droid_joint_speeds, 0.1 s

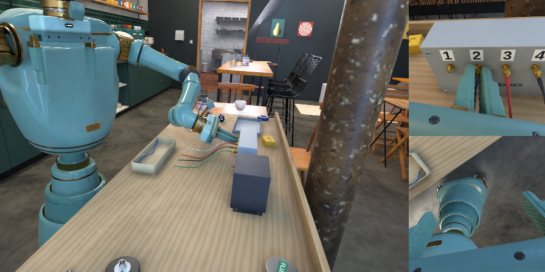R joints 125 53 -92 119 -109 124 -156, 384 -224 1161, 0 0 -100, 0 -100 0, 110. L joints 75 32 -100 95 33 -105 -56, 623 225 922, 84 40 -36, 31 -91 -28, 7. Torso joints 330. Base. Camera 947 -591 1255, -45 82 -35, 87 50 5

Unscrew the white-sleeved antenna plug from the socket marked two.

[0.00, 0.00, -0.01, -0.01, 0.00, 0.00, -0.01, 0.00, -0.35, 0.44, 0.35, 0.23, -1.01, 1.15, 1.38, 0.96, 0.000, 0.000, 0.000, 0.00]
